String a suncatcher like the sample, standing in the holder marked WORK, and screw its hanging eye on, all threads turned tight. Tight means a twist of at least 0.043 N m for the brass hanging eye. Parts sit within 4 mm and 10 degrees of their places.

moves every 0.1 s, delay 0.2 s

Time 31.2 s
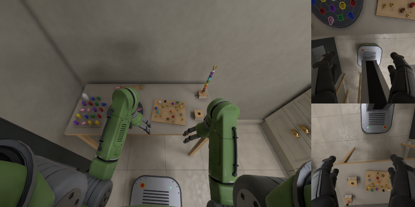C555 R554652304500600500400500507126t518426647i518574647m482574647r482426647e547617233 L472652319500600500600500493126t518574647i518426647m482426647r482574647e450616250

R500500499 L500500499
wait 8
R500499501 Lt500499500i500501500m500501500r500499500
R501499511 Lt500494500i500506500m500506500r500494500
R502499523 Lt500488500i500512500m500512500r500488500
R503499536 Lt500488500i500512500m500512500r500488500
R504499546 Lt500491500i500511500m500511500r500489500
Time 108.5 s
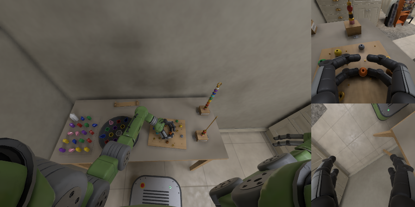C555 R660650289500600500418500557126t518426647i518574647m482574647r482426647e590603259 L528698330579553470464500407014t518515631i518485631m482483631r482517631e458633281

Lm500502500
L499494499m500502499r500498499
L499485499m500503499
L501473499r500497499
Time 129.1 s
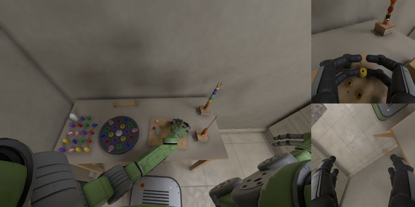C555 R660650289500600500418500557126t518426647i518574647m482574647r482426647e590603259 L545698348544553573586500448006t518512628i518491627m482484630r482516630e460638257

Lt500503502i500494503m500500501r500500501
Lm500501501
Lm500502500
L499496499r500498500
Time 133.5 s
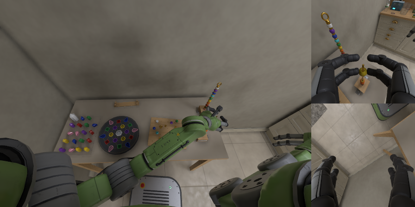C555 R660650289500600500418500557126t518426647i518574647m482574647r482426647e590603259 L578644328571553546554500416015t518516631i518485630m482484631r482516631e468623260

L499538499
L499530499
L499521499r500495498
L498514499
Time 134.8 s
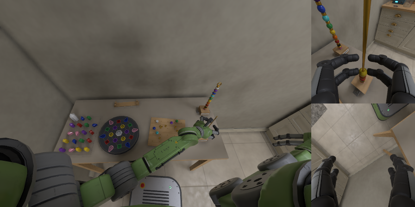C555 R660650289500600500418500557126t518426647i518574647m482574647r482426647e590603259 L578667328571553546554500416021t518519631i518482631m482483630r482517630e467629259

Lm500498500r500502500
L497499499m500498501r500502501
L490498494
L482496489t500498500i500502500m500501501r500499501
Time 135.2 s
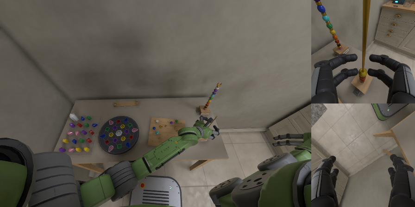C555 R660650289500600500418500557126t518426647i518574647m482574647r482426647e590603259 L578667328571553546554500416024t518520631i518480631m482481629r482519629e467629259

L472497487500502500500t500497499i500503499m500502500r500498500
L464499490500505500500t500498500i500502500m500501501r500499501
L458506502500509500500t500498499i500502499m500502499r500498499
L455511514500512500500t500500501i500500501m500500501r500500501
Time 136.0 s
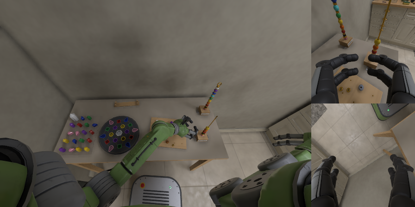C555 R660650289500600500418500557126t518426647i518574647m482574647r482426647e590603259 L548671332580553528533500406020t518518631i518482631m482481631r482518631e452633252

L455514522501516500500
L456514521501516500500
L461517518500514500500
L468519515499512501500
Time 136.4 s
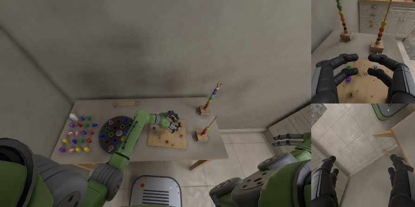C555 R660650289500600500418500557126t518426647i518574647m482574647r482426647e590603259 L529678341585552508509501400020t518518631i518482631m482481631r482518631e453634263

L481520509500507501500
L492517503
L498511499
hold
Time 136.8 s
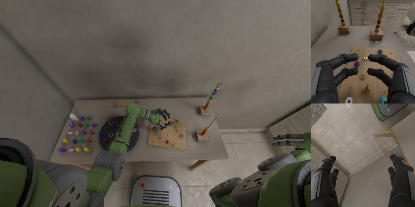C555 R660650288500600500418500557126t518426647i518574647m482574647r482426647e590603259 L520686345585552499498501400020t518518631i518482631m482481631r482518631e453634272

hold
hold
L498508499499500500500
L498517499
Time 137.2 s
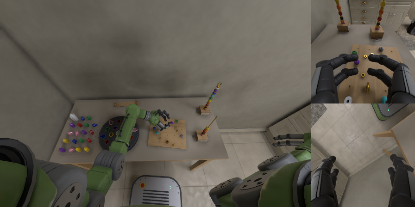C555 R660650289500600500418500557126t518426647i518574647m482574647r482426647e590603259 L520687345585553499498501400020t518518631i518482631m482481631r482518631e453634273

L498521499
L499520499
L499515499
L499509499
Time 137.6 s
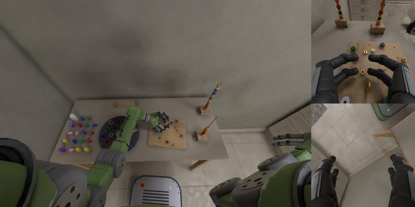C555 R660650289500600500418500557126t518426647i518574647m482574647r482426647e590603259 L520695345585552498498500400020t518518631i518482631m482481631r482518631e454635275

L499504499
hold
hold
Lt500497500i500503500m500503500r500497500
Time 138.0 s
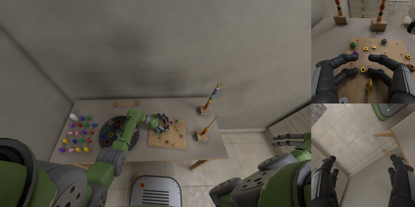C555 R660650289500600500418500557126t518426647i518574647m482574647r482426647e590603259 L520698345585553499498500400020t518518631i518482631m482481631r482518631e454636276

Lt500495500i500506500m500505500r500494500
Lm500505500
Lt500496500i500506500m500505500r500494500
Lt500497500i500506500m500505500r500495500
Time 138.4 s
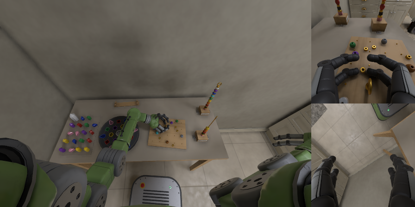C555 R660650289500600500418500557126t518426647i518574647m482574647r482426647e590603259 L520698345585553499498500400014t518514631i518485631m482484631r482515631e454636276

Lt500497500i500506500m500505500r500495500
Lt500496499i500506499m500500499r500499499
Lt500496499i500505499m500500499
Lt500496500r500500499
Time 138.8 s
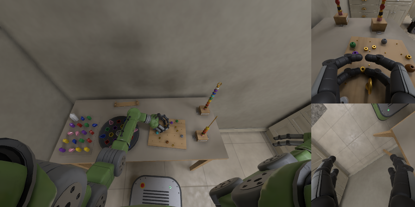C555 R660650289500600500418500557126t518426647i518574647m482574647r482426647e590603259 L520698345585553499498500400003t518511631i518492631m482487632r482512632e454636276

Lt500496500i500502500
Lt500501500i500501500r500499500
Lt500500499i500503499m500502499r500497499
Li500503498
hold
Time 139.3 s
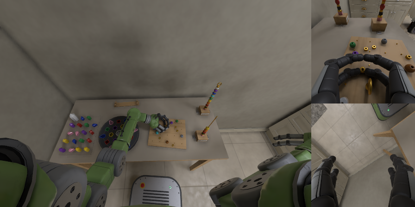C555 R660650289500600500418500557126t518426647i518574647m482574647r482426647e590603259 L520698345585553499498500400000t518508631i518494631m482487631r482512631e454636276

Lt500499499
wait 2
L499492499
L499482499
L502471498500500500500
L506463496500499500500
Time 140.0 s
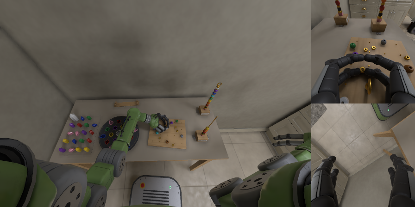C555 R660650289500600500418500557126t518426647i518574647m482574647r482426647e590603259 L520695345585553499498500400000t518508631i518495631m482487631r482512631e454635274

L513458493500496500500
L521457490500492500500
L527458488500490499500
L529459487500489499500
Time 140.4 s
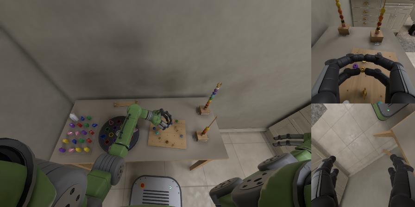C555 R660650289500600500418500557126t518426647i518574647m482574647r482426647e590603259 L526678343584554504505500400000t518508631i518495631m482487631r482512631e454633266

L529460488500489499500e500496481
L530460488500490499500e500497486
L530461487500490499500
L530461487500490499500
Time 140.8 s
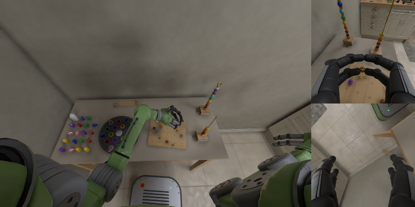C555 R660650289500600500418500557126t518426647i518574647m482574647r482426647e590603259 L537662339583554517520500402000t518508631i518495631m482487631r482511631e453631259

L529461486500490500500
L529460486500489500500
L529460487500489499500
L529461487500490499500
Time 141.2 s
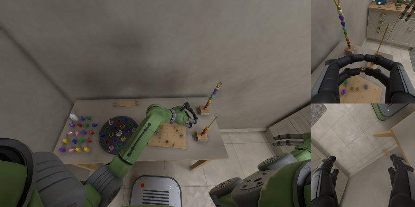C555 R660650289500600500418500557126t518426647i518574647m482574647r482426647e590603259 L552643333578554531537500407000t518508631i518495631m482487631r482511631e455627255

L529462487500490500500
L528465488500490500500
L525476493500492499500
L521490497500495499500
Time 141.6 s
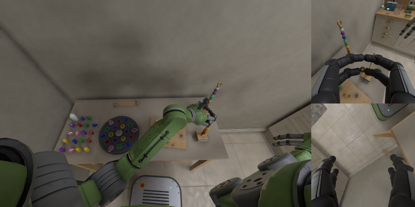C555 R660650289500600500418500557126t518426647i518574647m482574647r482426647e590603259 L565627328573553543550500414000t518508631i518495631m482487631r482511631e461621258

L513501500
L506506501500499500500
L501506500
hold
